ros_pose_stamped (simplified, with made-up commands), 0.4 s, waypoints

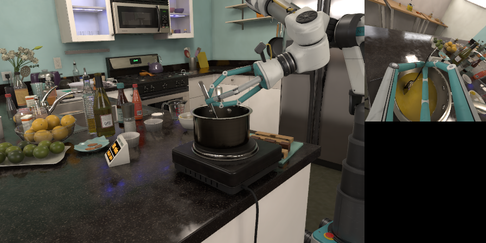R 729 -62 221, 78 -48 -40, -55 -84 -6, 0, tips 0 -8 198, 3 2 198, -3 2 199. Base. Camera 1134 529 371, -45 -85 -28, -87 48 -5
pose: {position: {x: 0.7295, y: -0.0621, z: 0.2205}, orientation: {x: 0.797, y: -0.255, z: 0.532, w: 0.131}}
gripper: {position: 0.0000}
thumb: {thumb_x: 0.0000, thumb_y: -0.0081, thumb_z: 0.1977}
index: {index_x: 0.0034, index_y: 0.0016, index_z: 0.1984}
middle: {middle_x: -0.0034, middle_y: 0.0020, middle_z: 0.1986}
base: {forward: 0.0000, left: 0.0000, turn_left: 0.000}

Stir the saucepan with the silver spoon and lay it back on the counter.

pose: {position: {x: 0.7231, y: -0.1128, z: 0.2275}, orientation: {x: 0.778, y: -0.180, z: 0.553, w: 0.239}}
gripper: {position: 0.0413}
thumb: {thumb_x: 0.0000, thumb_y: 0.0152, thumb_z: 0.1878}
index: {index_x: -0.0284, index_y: -0.0165, index_z: 0.1800}
middle: {middle_x: 0.0280, middle_y: -0.0160, middle_z: 0.1802}
base: {forward: 0.0001, left: -0.0002, turn_left: 0.000}
